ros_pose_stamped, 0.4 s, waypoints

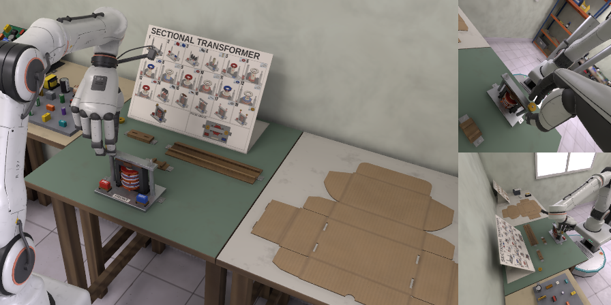R 497 9 130, 0 0 -100, -97 -26 0, 33, tips 21 39 176, 34 93 178, 9 93 178, -14 57 93, -30 55 84. Base. Camera -436 -604 899, 77 24 -58, 33 -94 5
pose: {position: {x: 0.4970, y: 0.0089, z: 0.1296}, orientation: {x: -0.794, y: 0.608, z: 0.002, w: 0.000}}
gripper: {position: 0.0328}
thumb: {thumb_x: 0.0212, thumb_y: 0.0393, thumb_z: 0.1765}
index: {index_x: 0.0339, index_y: 0.0934, index_z: 0.1777}
middle: {middle_x: 0.0091, middle_y: 0.0935, middle_z: 0.1778}
ring: {ring_x: -0.0141, ring_y: 0.0569, ring_z: 0.0926}
little: {little_x: -0.0305, little_y: 0.0546, little_z: 0.0835}
base: {forward: 0.0000, left: 0.0000, turn_left: 0.000}

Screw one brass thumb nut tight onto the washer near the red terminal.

pose: {position: {x: 0.4990, y: 0.0093, z: 0.1291}, orientation: {x: -0.794, y: 0.608, z: 0.002, w: 0.000}}
gripper: {position: 0.0236}
thumb: {thumb_x: 0.0217, thumb_y: 0.0444, thumb_z: 0.1763}
index: {index_x: 0.0339, index_y: 0.0894, index_z: 0.1777}
middle: {middle_x: 0.0091, middle_y: 0.0873, middle_z: 0.1777}
ring: {ring_x: -0.0141, ring_y: 0.0569, ring_z: 0.0944}
little: {little_x: -0.0295, little_y: 0.0551, little_z: 0.0851}
